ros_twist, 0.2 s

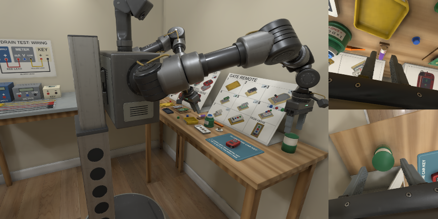R 628 -414 103, 0 0 -100, -100 -1 0, 70. L 476 43 57, 50 0 -87, 0 100 0, 29. Base. Camera -163 -807 412, 42 85 -32, 90 -44 2

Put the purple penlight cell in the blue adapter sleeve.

right_twist: {linear: {x: 0.000, y: 0.000, z: 0.000}, angular: {x: 0.00, y: 0.00, z: 0.00}}
right_gripper: {position: 0.070}
left_twist: {linear: {x: 0.008, y: 0.004, z: -0.035}, angular: {x: 0.00, y: 0.00, z: 0.00}}
left_gripper: {position: 0.029}
cmd_vel: {linear: {x: 0.000, y: 0.000}, angular: {z: 0.00}}
